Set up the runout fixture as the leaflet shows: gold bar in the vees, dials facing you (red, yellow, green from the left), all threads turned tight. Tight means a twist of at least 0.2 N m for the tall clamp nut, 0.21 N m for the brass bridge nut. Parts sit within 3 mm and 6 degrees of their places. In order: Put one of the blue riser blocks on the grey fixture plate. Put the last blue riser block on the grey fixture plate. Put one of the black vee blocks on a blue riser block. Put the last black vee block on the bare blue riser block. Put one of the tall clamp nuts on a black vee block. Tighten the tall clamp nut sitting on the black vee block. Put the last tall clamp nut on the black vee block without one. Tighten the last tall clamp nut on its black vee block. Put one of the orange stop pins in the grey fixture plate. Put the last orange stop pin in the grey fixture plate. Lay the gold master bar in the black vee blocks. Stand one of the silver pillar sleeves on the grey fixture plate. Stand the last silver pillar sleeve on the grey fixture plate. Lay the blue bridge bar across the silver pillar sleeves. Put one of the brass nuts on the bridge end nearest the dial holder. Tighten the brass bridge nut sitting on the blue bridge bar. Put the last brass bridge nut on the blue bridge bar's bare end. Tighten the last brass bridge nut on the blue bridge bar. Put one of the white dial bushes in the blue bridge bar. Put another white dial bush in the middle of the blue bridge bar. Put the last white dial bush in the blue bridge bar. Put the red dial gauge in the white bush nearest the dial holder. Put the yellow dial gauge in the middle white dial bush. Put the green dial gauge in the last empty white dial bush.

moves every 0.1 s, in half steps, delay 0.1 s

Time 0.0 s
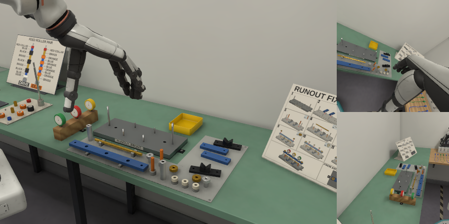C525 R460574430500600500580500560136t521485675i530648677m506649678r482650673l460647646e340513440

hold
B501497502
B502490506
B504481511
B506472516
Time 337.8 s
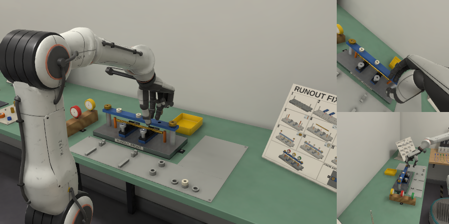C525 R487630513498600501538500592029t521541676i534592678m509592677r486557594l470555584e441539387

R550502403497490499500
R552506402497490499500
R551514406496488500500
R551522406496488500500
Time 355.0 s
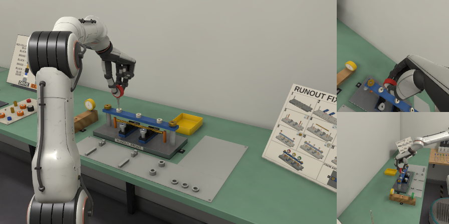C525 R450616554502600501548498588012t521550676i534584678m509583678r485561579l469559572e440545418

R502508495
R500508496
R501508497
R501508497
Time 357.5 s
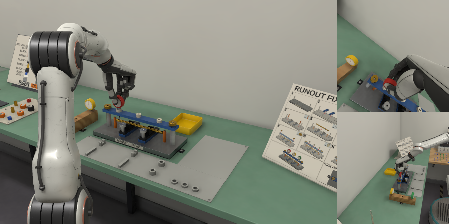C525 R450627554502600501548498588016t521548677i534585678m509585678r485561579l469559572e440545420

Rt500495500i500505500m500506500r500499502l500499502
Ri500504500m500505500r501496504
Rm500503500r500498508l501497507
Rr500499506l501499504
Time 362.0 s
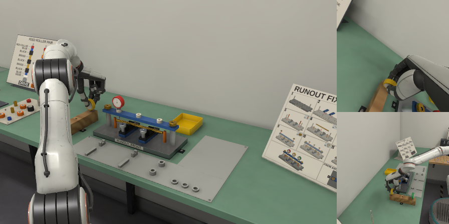C525 R412643583500600500550501587012t522549677i534583678m509582678r486557589l470557580e425569452

R501420497r500501496l500501497
R500402496
R500388496r499501496l500501497
R506386493
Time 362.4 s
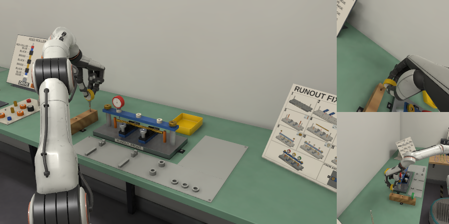C525 R412628584499600500550500587012t522549677i534583678m509582678r486558584l470558576e425568451

R524400481t501523492r499501497l500501497
R548412464
R569426449r500502498
R579444440
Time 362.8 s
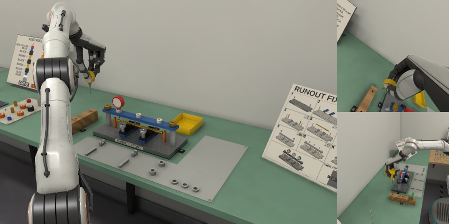C525 R417606580500600500550500587012t522549677i534583678m509582678r486559580l469559573e427567450

R586462435
R587476433
R590486431
R590492431
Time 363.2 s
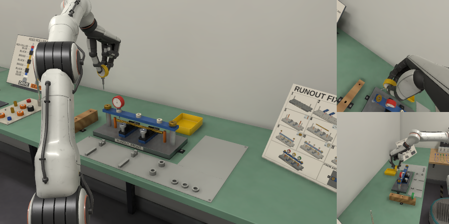C525 R436598567499600500549500587012t522549677i534583678m509582678r486561580l469559572e436553434

R589496434
R589500434
R589510434501502497500
R584522436
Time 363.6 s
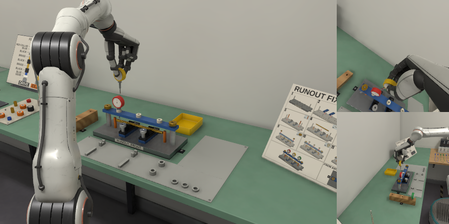C525 R456597553499600500549500587012t522549677i534583678m509582678r486561580l469559572e442545418

R565540448
R547556463
R523556482
R508546492
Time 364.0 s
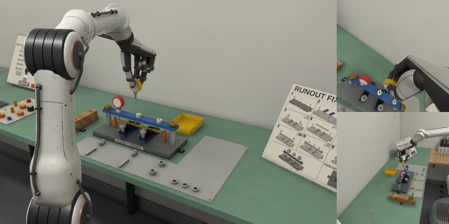C525 R470606542499600501550499587012t522549677i534583678m509582678r486561580l469559572e444541407

R501524497
R499504498500500500500
hold
R501498497
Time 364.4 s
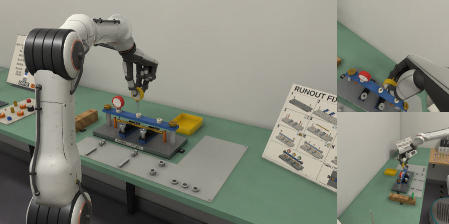C525 R471613542500600501550499587012t522549677i534583678m509582678r486561580l469559572e444541407

hold
R502500499498496496500
R500504500498494494500
R500508500
R499510498500498500500
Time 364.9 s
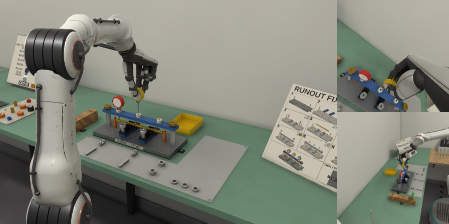C525 R472613542501600500548500588012t522549677i534583678m509582678r486561580l469559572e444542408

R500508496
R501508497
R501508497
R501510497
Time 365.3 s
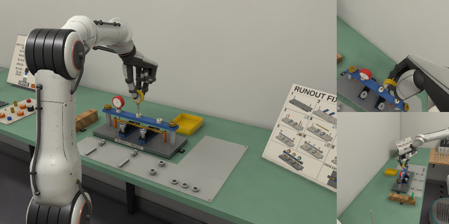C525 R471616542502600499547500588012t522549677i534583678m509582678r486561580l469559572e444542408

R501508497
R501508497
R501508497
R501508497
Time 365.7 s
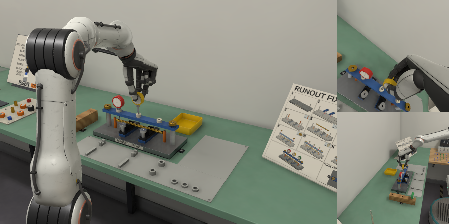C525 R471619542502600499547500588012t522549677i534583678m509582678r486561580l469559572e444542409

R501508497
R498508496
R499508498
R501508497
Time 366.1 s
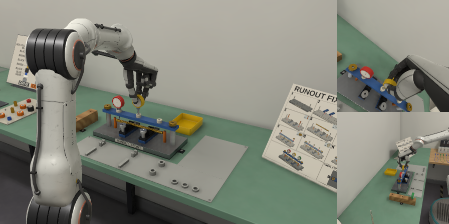C525 R471621542502600499547500588012t522549677i534583678m509582678r486561580l469559572e444542409

R501510497
R500510496
R501508497
R501506497
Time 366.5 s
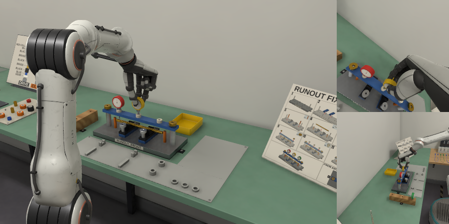C525 R471624542502600499547500588012t522549677i534583678m509582678r486561580l469559572e444542409

R501508497
R501508497
R501508497t500523492m500489495
R499508498
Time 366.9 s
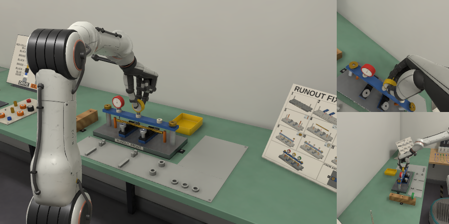C525 R472626542502600499547500588012t522549677i534583678m509582678r486561580l469559572e444542410

hold
hold
R500502496t500517495i499492498m499491497
Rt500506498i500497499m500497499
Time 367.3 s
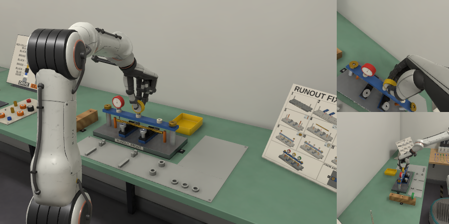C525 R471627542502600500547499588012t521549677i534583678m510582678r486561580l469559572e444542410

Rt500499500i500501500m500501500
Rt500499500
Rt500499500i500502500m500502500
Rt500498500i500502500m500502500
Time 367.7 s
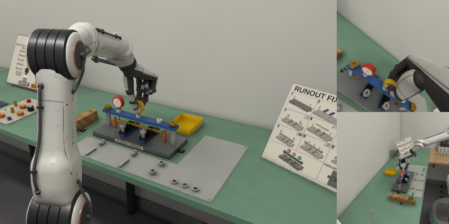C525 R471627542502600500547499588016t521547677i534584678m510584679r486561580l469559572e444542410

Rt500495500i500506500m500507500r500499502l500499502
Rm500506499r500496504l500500504
Rt500498500i500503500r500498508l500499505
Rr500499506l500499505
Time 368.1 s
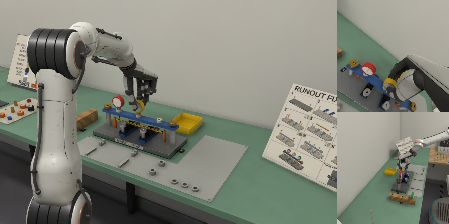C525 R471628542502600499547500588027t521542677i534590678m510590678r486558583l469559575e444542410

R501494497m499500500r500500504l502496505
R501472497r500500503l501498504
R496450500t500499500i500501500m500501500r500500503l501498504
R470442500m500501500r500500503l500500503
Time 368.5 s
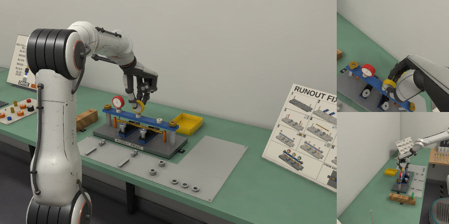C525 R471625542502600500547500588027t521542677i534590678m509591678r486557589l470556581e444542409

R439448500r500500503
R413466500r500500503
R403488502498502501500
R397500503499502503500
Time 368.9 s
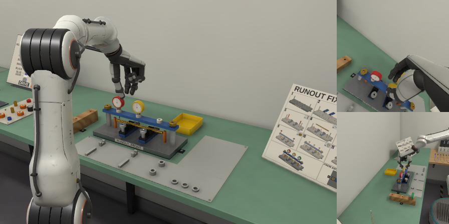C525 R457615542502600500547499588029t521541677i534591678m509592678r486557593l469556584e442541407

R397500503
R399498502
R401500503
R400504501499500503500
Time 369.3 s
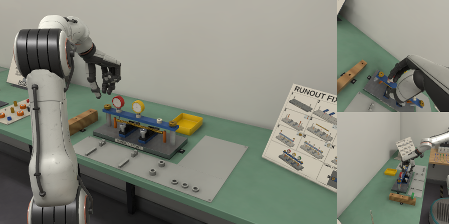C525 R437615543502600500548499588029t521542677i534591678m509592678r486557594l469556584e438542409

R397506503
R399512502
R403520502502502504500
R405532501
